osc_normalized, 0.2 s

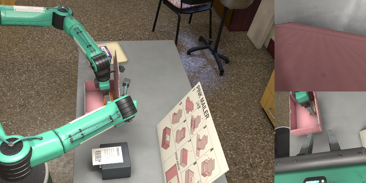R 665 -250 982, 6 73 -68, 100 -9 -1, 35. L 644 -14 826, 14 -1 -99, -6 -100 0, 82. Base. Camera 512 -1129 1847, 18 73 -66, 98 -20 5

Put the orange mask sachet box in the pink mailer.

[-0.002, 0.000, 0.002, 0.000, 0.000, 0.000, 0.36, -0.003, -0.001, -0.021, 0.000, 0.000, 0.000, -0.47, 0.000, 0.000, 0.000]
